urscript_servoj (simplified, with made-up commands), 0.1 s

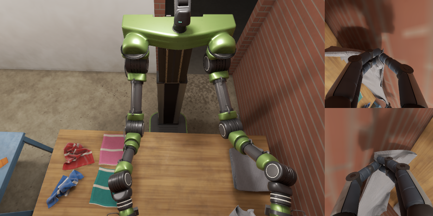R joints 4 51 76 27 -48 146, 899 -222 1413, 70 5 -72, -65 -36 -66, 0, tips 0 -7 146, 12 4 147, -12 5 148. L joints 11 62 75 33 -55 140, 898 303 1547, 77 0 -64, 58 -42 70, 0, tips 0 9 146, 12 -4 147, -12 -4 147. Torso joints 814. Base. Camera 752 -91 2293, -46 1 -89, 1 100 0
right: servoj([0.0642, 0.8960, 1.3245, 0.4725, -0.8321, 2.5460])
right: rq_move(255)
right: set_thumb([0.000, -0.007, 0.146])
right: set_index([0.012, 0.004, 0.147])
right: set_middle([-0.012, 0.005, 0.148])
left: servoj([0.1845, 1.0905, 1.3115, 0.5710, -0.9579, 2.4389])
left: rq_move(255)
left: set_thumb([0.000, 0.009, 0.146])
left: set_index([0.012, -0.004, 0.147])
left: set_middle([-0.012, -0.004, 0.147])
set_torso([0.814])
set_base([0.000, 0.000, 0.0000])

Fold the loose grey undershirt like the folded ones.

right: servoj([0.0675, 0.8685, 1.3732, 0.4620, -0.8644, 2.5608])
right: set_thumb([0.000, 0.022, 0.128])
right: set_index([0.012, -0.019, 0.135])
right: set_middle([-0.012, -0.020, 0.134])
left: servoj([0.1871, 1.0616, 1.3667, 0.5620, -0.9858, 2.4586])
left: set_thumb([0.000, -0.020, 0.128])
left: set_index([0.012, 0.019, 0.135])
left: set_middle([-0.012, 0.019, 0.134])
